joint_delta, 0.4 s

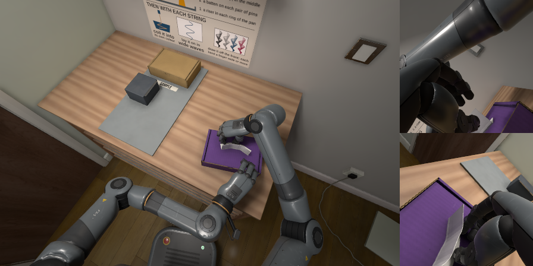R joints 48 48 -23 93 94 -92 -46, 591 -168 937, 1 1 -100, 3 100 1, 21, tips 17 27 124, 25 65 125, 6 65 124, -14 65 121. L joints 56 9 -76 110 -25 -80 63, 455 -231 992, 73 -19 -66, -51 50 -70, 25, tips 17 -26 124, 25 -67 125, 6 -67 125, -14 -68 121. Torso joints 563. Base. Camera 266 -120 1636, 44 10 -89, 16 -99 -3

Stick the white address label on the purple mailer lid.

R494497499496501504495495t502505500i500500500m500501500r499501500 L499499501499501499500501t500500500i500500500r500500500 B500500500
